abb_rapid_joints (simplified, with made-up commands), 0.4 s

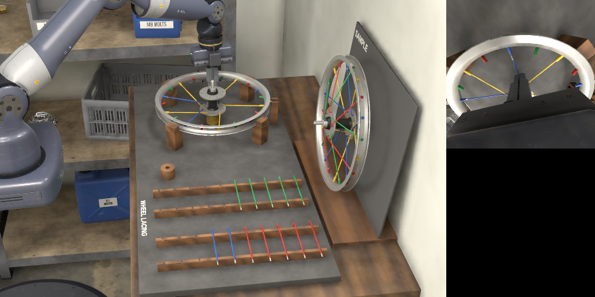R joints -28 62 48 -7 73 -65, 603 263 92, 1 -13 -99, 100 10 0, 1. Torso joints 542. Base. Camera 334 -1432 1036, 14 82 -56, 98 -17 0
MoveAbsJ [-28.5,61.8,47.8,-7.4,73.5,-64.8], v10, fine, tool0;
g_MoveTo 1.3;
Set_torso [542.0];
Set_base [0.0,0.0,0.0];

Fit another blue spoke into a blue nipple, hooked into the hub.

MoveAbsJ [-28.8,62.2,47.1,-6.7,73.7,-64.7], v20, fine, tool0;
g_MoveTo 0.3;
Set_base [0.0,0.1,0.0];
